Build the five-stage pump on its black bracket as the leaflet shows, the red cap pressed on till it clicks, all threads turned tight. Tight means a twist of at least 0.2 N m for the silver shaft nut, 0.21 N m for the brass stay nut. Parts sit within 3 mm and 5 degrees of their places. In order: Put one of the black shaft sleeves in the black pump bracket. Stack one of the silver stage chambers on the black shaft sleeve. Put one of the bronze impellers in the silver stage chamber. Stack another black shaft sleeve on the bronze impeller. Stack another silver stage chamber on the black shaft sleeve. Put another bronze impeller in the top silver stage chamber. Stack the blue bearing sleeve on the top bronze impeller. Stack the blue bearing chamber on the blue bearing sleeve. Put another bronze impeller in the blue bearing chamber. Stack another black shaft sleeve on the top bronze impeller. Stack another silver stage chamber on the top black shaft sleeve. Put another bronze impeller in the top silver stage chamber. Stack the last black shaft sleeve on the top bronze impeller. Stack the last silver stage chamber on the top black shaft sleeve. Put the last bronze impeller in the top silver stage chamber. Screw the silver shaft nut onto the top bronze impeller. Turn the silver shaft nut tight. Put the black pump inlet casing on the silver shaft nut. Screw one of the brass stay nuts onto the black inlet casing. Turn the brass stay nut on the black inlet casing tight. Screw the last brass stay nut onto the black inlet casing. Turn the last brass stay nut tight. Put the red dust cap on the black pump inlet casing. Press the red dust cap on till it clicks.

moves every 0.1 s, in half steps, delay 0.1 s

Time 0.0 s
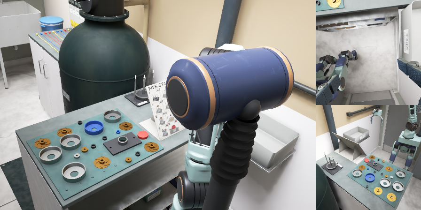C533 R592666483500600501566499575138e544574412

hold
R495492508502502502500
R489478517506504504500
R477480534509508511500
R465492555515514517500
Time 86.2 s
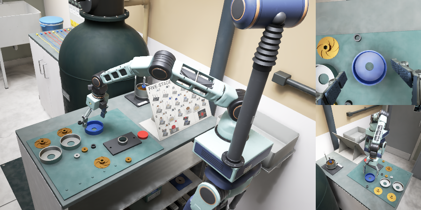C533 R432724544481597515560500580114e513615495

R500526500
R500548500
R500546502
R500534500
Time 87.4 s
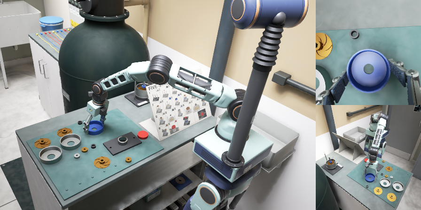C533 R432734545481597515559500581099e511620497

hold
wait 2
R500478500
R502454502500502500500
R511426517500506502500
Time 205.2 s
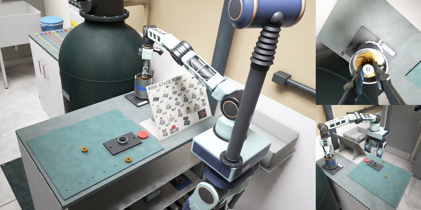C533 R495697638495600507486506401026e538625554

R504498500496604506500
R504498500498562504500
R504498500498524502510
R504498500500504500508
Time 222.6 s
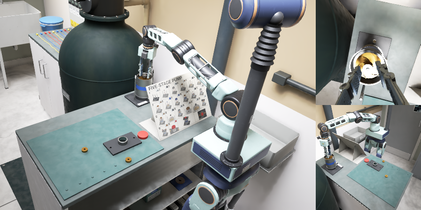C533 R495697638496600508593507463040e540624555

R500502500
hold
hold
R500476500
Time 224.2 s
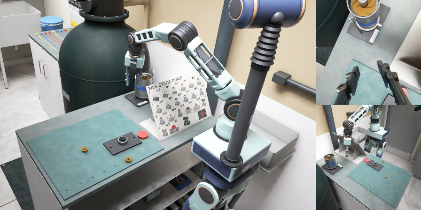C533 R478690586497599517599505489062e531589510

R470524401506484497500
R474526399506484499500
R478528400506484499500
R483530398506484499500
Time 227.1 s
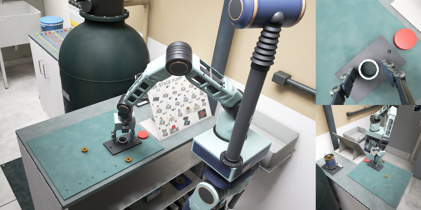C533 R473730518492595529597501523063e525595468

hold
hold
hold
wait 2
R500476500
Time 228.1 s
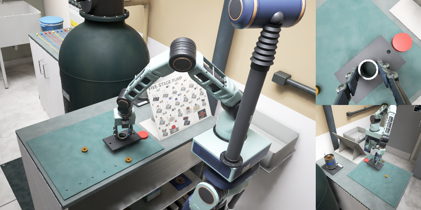C533 R472719521492595529597501523049e531588471

R475438580e501490540
R472448590
R474450588502498502500
R480448591502498502500
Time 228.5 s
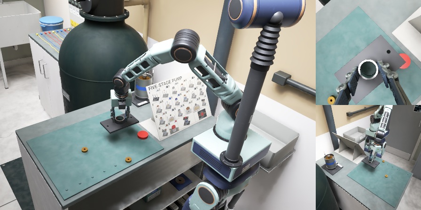C533 R466706539493596528597500523049e530586481

R486448591
R496450590
R504452591
R516454592502498500500
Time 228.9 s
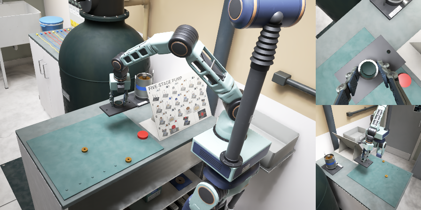C533 R464696559493596528597501524049e530586493

R527456589
R535458589
R539460590
R543466588
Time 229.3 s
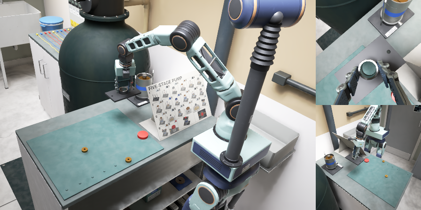C533 R470687580493596529597500524049e533585504

R543466588502498502500
R543468588
R545470590
R542476592
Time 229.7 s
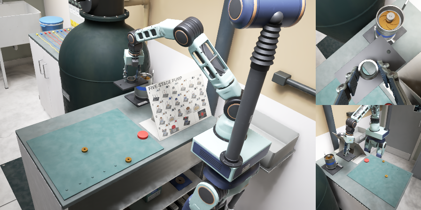C533 R479681600492595529597501526049e537585516

R541480590
R542482596
R540486594
R538496594502498500500
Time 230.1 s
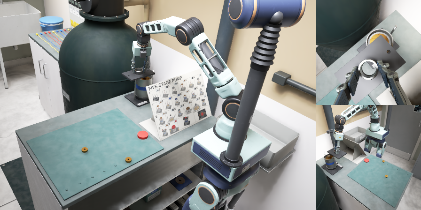C533 R488678620492596528597501525049e539591529

R537506587
R525520560
R513526531
R503516508
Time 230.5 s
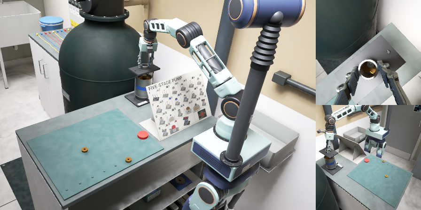C533 R495682637492596528596501526049e541599540

hold
hold
hold
hold
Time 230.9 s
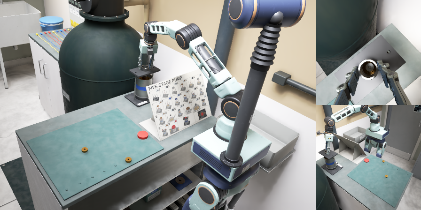C533 R495683637492595529596500526049e541599540

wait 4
R500502496
R500510496502502500500
R500514498
R500510498
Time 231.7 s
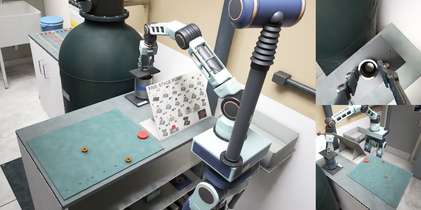C533 R495686637492595530597500525049e540599540

R500512498
R502514498
R502516498e490508499
R500514498
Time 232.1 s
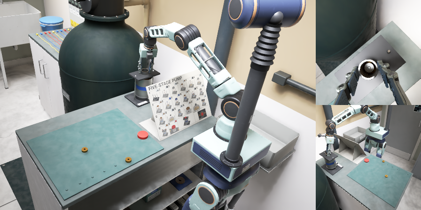C533 R495690637492595530597500526049e540600540

R500510498
R502504498
hold
R500496498
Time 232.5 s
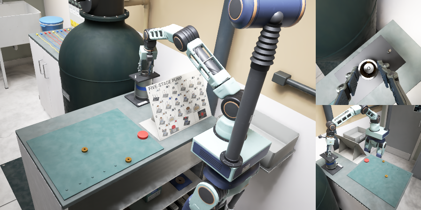C533 R495693637492595530597500526049e538602540

hold
hold
R500500500500500500514
hold
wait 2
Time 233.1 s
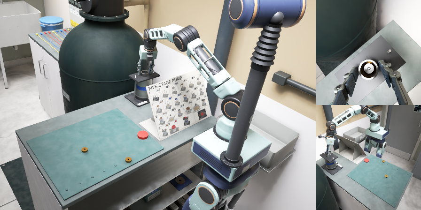C533 R495692637492595530597500526063e538602540

hold
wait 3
R500502500
hold
hold
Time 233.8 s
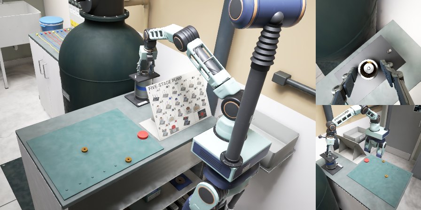C533 R495693637492595530597500526064e538602540

hold
R500476500
R497454494500498500500
R481452462498490500500
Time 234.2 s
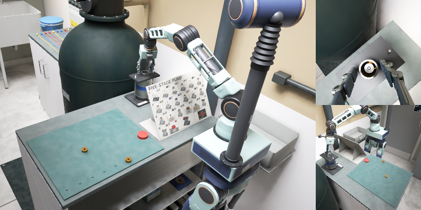C533 R495688637492595530597500526064e539600539

R466466429496482498500
R455490410496478498500
R452512406496478498484
R452522406494478497500
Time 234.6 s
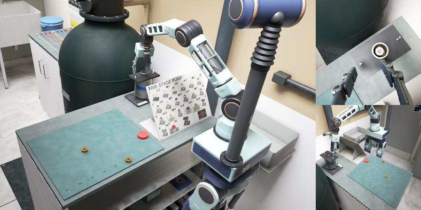C533 R486685619488596526591500540063e539592530

R452524404494478497500
R454522404494476497500
R454522406494474497500
R454522406494474496500
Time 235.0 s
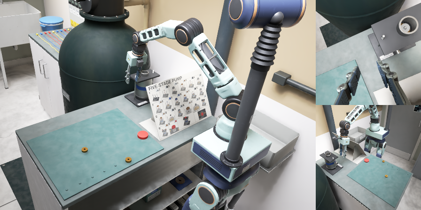C533 R476690598486597520582500557048e537588521

R452522406496474496500
R452524406496474498500
R454524406494474497500
R454524408494476496500
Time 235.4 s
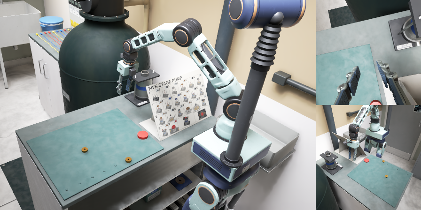C533 R465695577485598514570500572048e535587515

R454526406496474496500
R454528406496474496500e477512468
R454528406496474496500
R452528406496474496500
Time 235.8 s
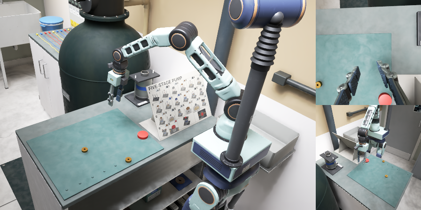C533 R455701555487599509554500584048e530590508

R456526408496476496500
R454528406496476496500
R454528408498476498500
R454528406498476496500
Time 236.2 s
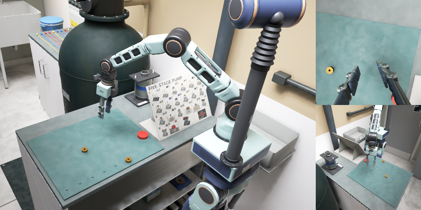C533 R445708535489599505537500593048e524595502

R454526408498476496500
R454528408498478498500
R453530410498480498500
R455536412498480496500
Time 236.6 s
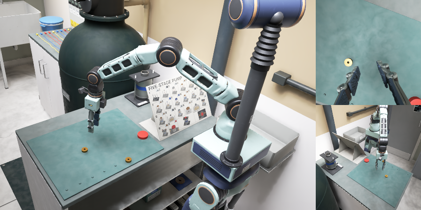C533 R435714514491600502521499598048e517603495

R459544418498482496500
R474548448
R490544479
R496526496
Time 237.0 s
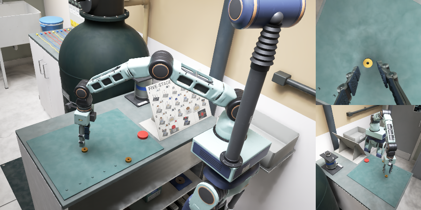C533 R429724502493600501513499599048e511614491

hold
hold
hold
hold
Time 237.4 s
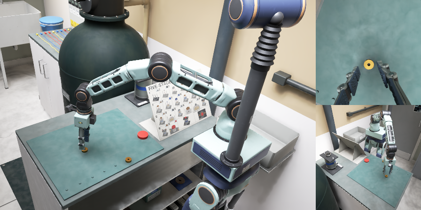C533 R429725502493600501513500599048e511614491

hold
R500524500
R500546500
R500546500
R500528500
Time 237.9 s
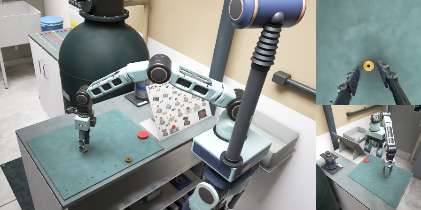C533 R429731502493600501513500599048e509619491

R500512500
hold
hold
R500500500500498500470
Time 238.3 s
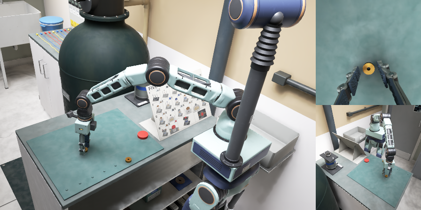C533 R429734502493600501513500599048e509620491

hold
R500500500500500500500
hold
hold
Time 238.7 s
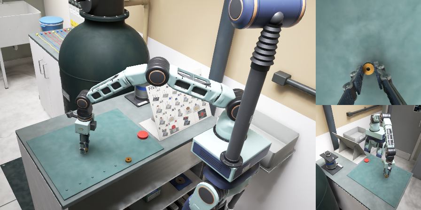C533 R429734502493600501513500599029e509620491

hold
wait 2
R500476500
R502450504
R512430525500504500500
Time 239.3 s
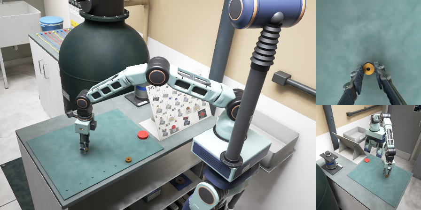C533 R429730502493600501513500599029e511616491

R524430550500510500500e525446514
R532438575500512500500e524450524
R537454585500514498500
R538466592500516498500
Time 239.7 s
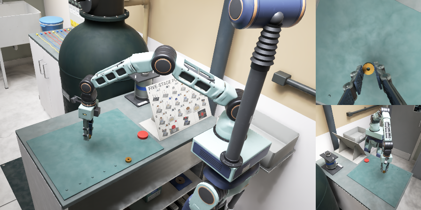C533 R434716515492600502520500598029e516605496

R538468592500516500500
R540468594500516500500
R542466594500516500500
R540468594500518498500
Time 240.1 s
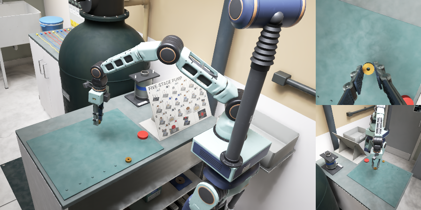C533 R443709535492600502532500595029e522599505

R540468594500518498500
R538468594500518500500
R542470594500518500500
R540470594502518500500
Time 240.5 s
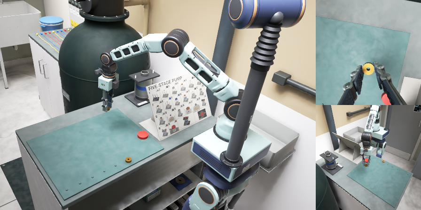C533 R452702556493600503545500589029e526596514

R538470594502518500500
R540470594500518498500
R540474594500518498500
R540474594500518500500
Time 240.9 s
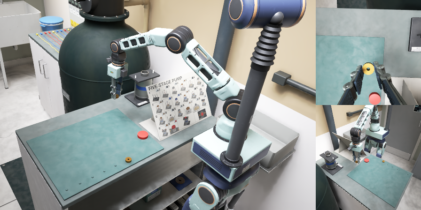C533 R461695577494600504557500582029e530597523

R540474594500518500500
R540472596502516500500
R540474594502516500500
R540474594500516500500
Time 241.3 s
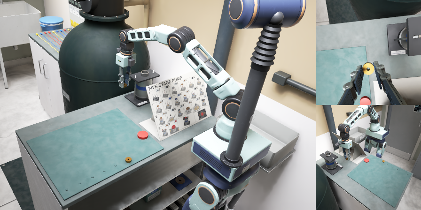C533 R470689598495600505567500574029e533602534

R540474596500516500500
R540478596502516500500
R539486590502514500500
R529506565502510500500
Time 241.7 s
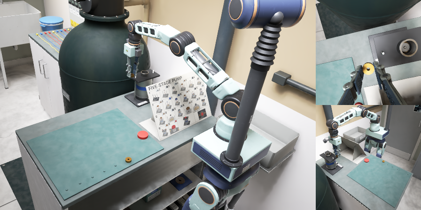C533 R479684619496600506576499565029e537615548

R515524539
R503518514
hold
hold
